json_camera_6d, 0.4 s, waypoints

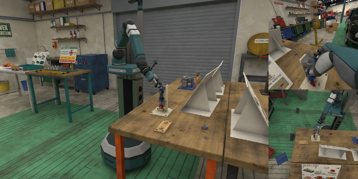R 179 -19 1175, 71 70 -5, -31 26 -91, 26, tips 15 18 124, 15 75 125, 6 44 73. Base. Camera 471, -2 -97 -26
{"arm": {"position": [0.179, -0.019, 1.175], "rotation": [0.629, -0.665, -0.402, -0.313, 0.257, -0.914], "gripper": 0.026, "thumb": [0.015, 0.018, 0.124], "index": [0.015, 0.075, 0.125], "middle": [0.006, 0.044, 0.073]}, "base": [0.000, 0.000, 0.000]}

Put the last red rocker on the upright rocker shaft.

{"arm": {"position": [0.154, -0.047, 1.176], "rotation": [0.624, -0.659, -0.419, -0.339, 0.254, -0.906], "gripper": 0.025, "thumb": [0.015, 0.018, 0.124], "index": [0.015, 0.074, 0.125], "middle": [0.006, 0.044, 0.074]}, "base": [0.000, 0.000, 0.000]}
